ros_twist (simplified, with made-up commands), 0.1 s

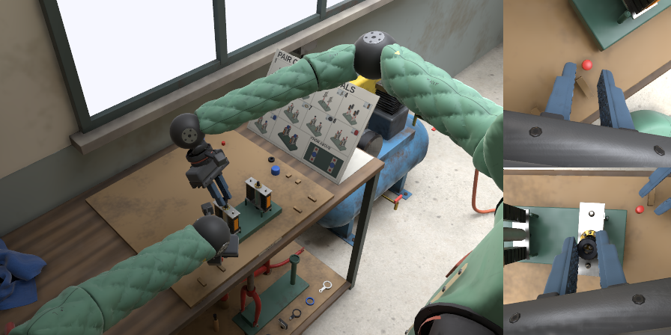R 744 -50 153, -45 -9 -89, -19 98 0, 19. L 679 40 62, 30 -35 -89, -76 -65 0, 24. Camera 85 550 1050, 51 -55 -66, -74 -67 -1

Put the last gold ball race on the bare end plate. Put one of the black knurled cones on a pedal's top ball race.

right_twist: {linear: {x: -0.001, y: -0.015, z: 0.001}, angular: {x: 0.00, y: 0.00, z: 0.00}}
right_gripper: {position: 0.000}
left_twist: {linear: {x: 0.001, y: 0.005, z: 0.000}, angular: {x: 0.00, y: 0.00, z: 0.00}}
left_gripper: {position: 0.024}
